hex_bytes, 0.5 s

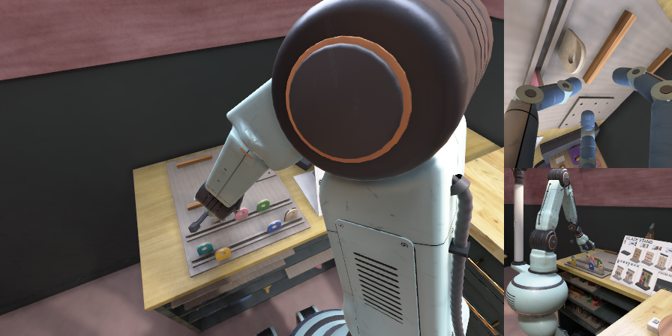R -106 584 371, -17 86 48, -33 -51 80, 48, tips 0 -17 147, 34 19 147, -34 19 147. Base. Camera 697, 0 75 66, 100 0 0

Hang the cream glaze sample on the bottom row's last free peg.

87869683D85D87677CAA9800800800800800800800800800800800800
